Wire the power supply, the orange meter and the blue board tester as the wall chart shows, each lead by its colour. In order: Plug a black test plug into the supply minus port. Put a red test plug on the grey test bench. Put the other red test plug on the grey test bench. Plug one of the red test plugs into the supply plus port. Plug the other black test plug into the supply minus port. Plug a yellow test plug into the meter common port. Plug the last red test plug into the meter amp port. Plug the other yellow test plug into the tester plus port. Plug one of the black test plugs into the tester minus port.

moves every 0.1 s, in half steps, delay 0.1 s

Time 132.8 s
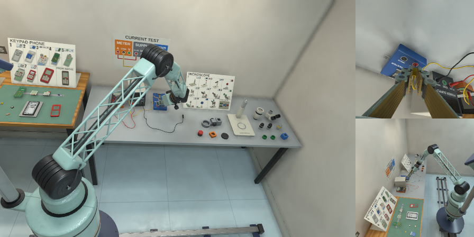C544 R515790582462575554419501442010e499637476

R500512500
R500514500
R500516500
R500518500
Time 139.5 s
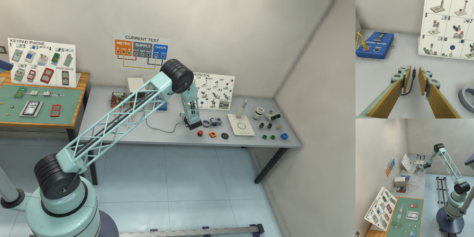C544 R565794560497559581600500504026e522641456

R498532522
R502522515
R502516508
R502508503
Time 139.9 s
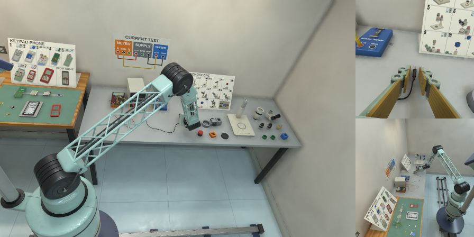C544 R565801565497559581600500504026e523648461

hold
hold
R498498501500502500474
R498500501
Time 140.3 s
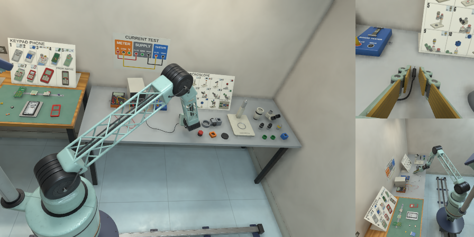C544 R565802566497559581600500504026e524649461

hold
hold
hold
hold
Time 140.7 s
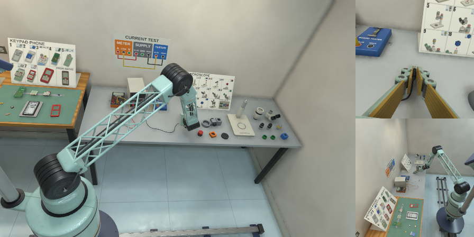C544 R565802566498559581600500503011e523649461

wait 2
R500496500
R500490500500498496500
R502482499500490488500
R500476500498482480500
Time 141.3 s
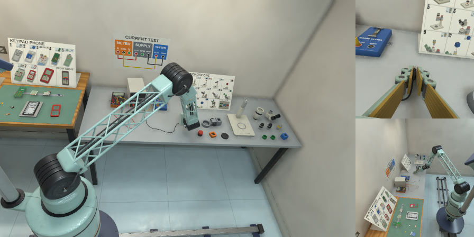C544 R565801566498559581600498504010e523648461

R500472500497474470500
R498470501497468463500
R497472502498466460500
R491474505498464460500
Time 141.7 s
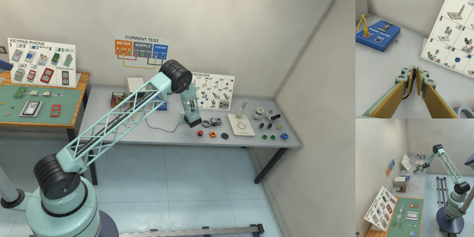C544 R565795566496560580594475523010e521644460

R486476508496462461500
R482478508496462461500
R478480510496462461500
R476484511499462462500
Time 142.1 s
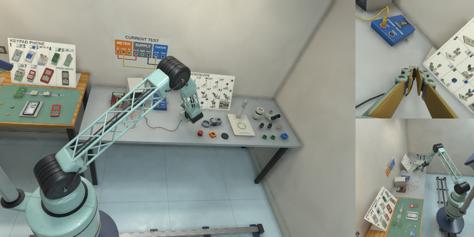C544 R562790567493563577573451547010e518639459

R476486511499460462500
R476488511500458463500
R475488512500458463500
R475492512500460463500
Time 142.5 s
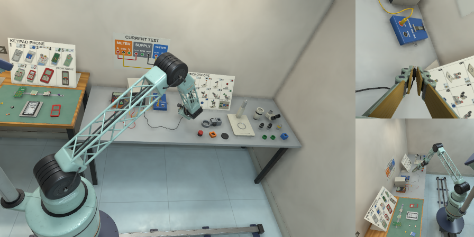C544 R557788569489566575545436563010e515636460

R472490511501460465500
R474492510501460465500
R475494512501458465500
R475494512503458464500
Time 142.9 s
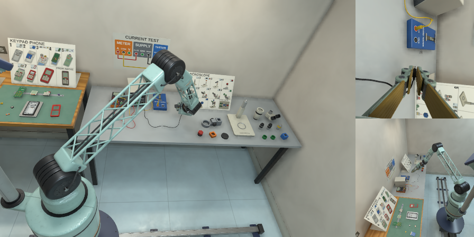C544 R551785572485569571502428570010e512634462

R473494513504456466500
R472494511504456466500
R474496510503456469500
R474494510505458468500
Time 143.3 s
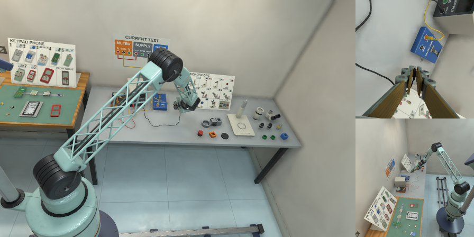C544 R545784575481571568462431562010e509633464

R475494512505456468500
R473496513505456468500
R473496513506456469500
R473496513506456469500
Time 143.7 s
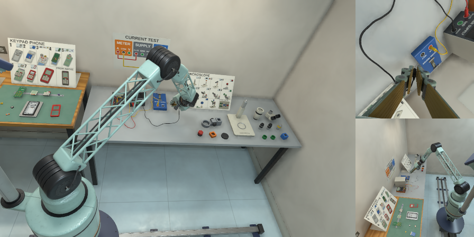C544 R540783577477574564430442542010e506632466

R475496512507454471500
R473498513507454471500
R473500513508454470500
R473500513508454470500
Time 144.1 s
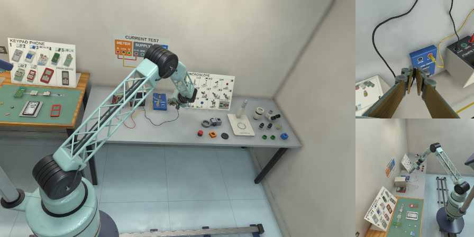C544 R534783579473576559410459512010e503633469

R475500512509454472500
R475504512508452473500
R475510512509452475500
R476512511509454475500
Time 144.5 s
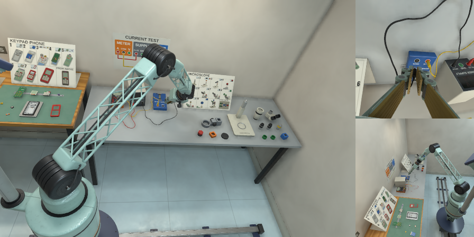C544 R530783582470578555405477481010e501633472

R483514507508456477500
R491518505507460480500
R497516504506470485500
R498512501506480490500
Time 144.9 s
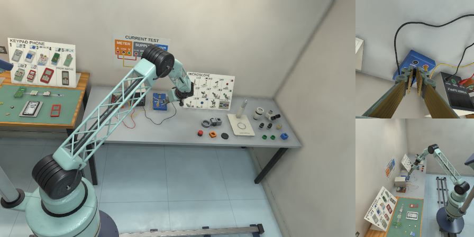C544 R526787583466581549415496448010e500637475

R500506500
R500504500501498497500
hold
hold
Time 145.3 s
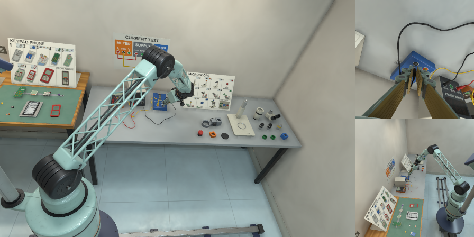C544 R526788583466581548418500443010e500638476

hold
R500502500
R499506498
R499510498502500499500
R499512498
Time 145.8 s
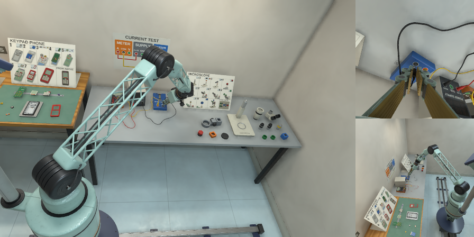C544 R526788583466581548418500443010e500638476

R499512498
R499514498
R500512500
R500512500
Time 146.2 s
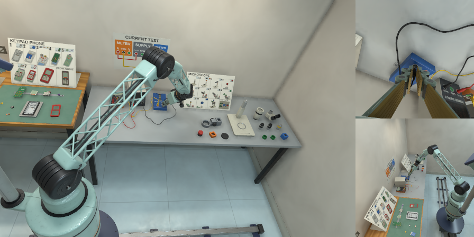C544 R526791583467581549418501443010e501640477

R500514500
R500516500
R500516500
R500520500
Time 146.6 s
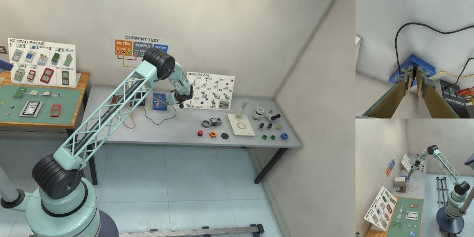C544 R526792583466580549418501443010e501641477

hold
R498512501
R500502500
hold
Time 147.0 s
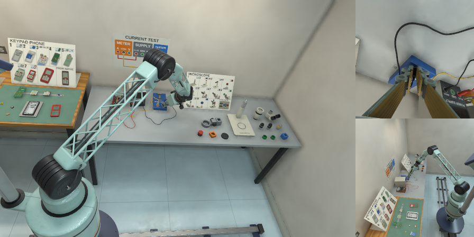C544 R526794583466580549418501443010e502642478

hold
R498500501
R500498500498500501515
hold
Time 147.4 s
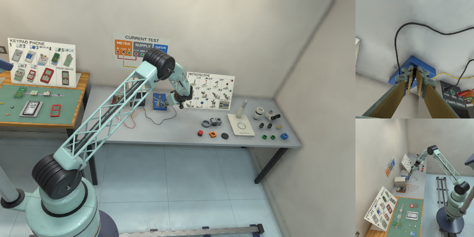C544 R526794583467581549418501443010e501642478

R500498500500500500500
hold
hold
hold
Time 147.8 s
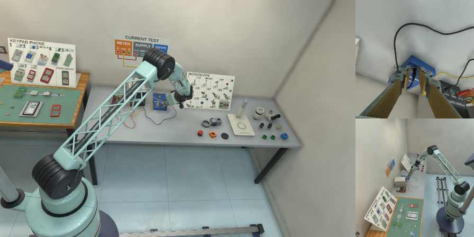C544 R526794583466581548418500443026e501641478

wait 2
R506486490
R512466480
R520430461
R521408447
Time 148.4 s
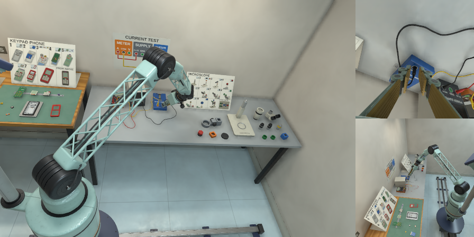C544 R527789580467581549418501443026e501639476

R517398440
R511406446
R506428458
R504448470
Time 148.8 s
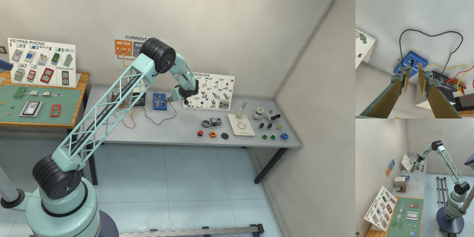C544 R531769569468580550417502444026e499623464

R500474484
R501488493
R501496497
hold
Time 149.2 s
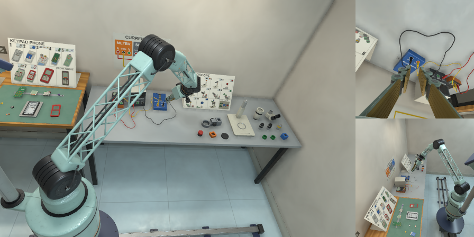C544 R531764566467581549418501443026e497618459

hold
hold
hold
hold
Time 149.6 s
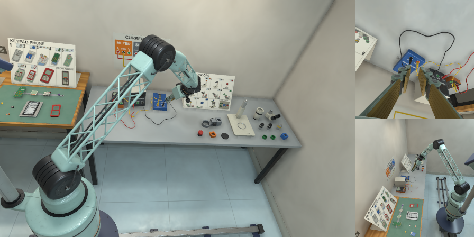C544 R531764566466581548418500443026e498618460

hold
hold
hold
hold
